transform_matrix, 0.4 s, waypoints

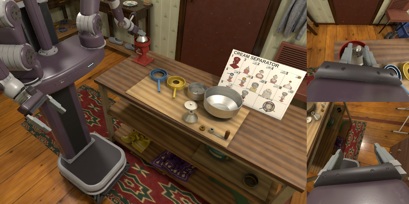R 268 -252 310, 64 24 -73, 35 -94 0, 94. L -7 694 236, 22 76 -61, 96 -28 -1, 34. Base. Camera 901 -514 933, -41 61 -68, 83 56 1
right matrix: 0.683 0.353 0.640 0.268 0.258 -0.936 0.241 -0.252 0.684 0.000 -0.730 0.310; gripper: 0.094
left matrix: 0.173 0.961 0.216 -0.007 0.582 -0.276 0.764 0.694 0.794 -0.006 -0.607 0.236; gripper: 0.034
base: 0.000 0.000 0.000

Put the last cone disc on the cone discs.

right matrix: 0.683 0.353 0.639 0.268 0.259 -0.936 0.240 -0.252 0.683 0.001 -0.731 0.310
left matrix: 0.173 0.961 0.215 -0.007 0.584 -0.276 0.763 0.694 0.793 -0.007 -0.609 0.235; gripper: 0.052
base: 0.000 0.000 -0.001
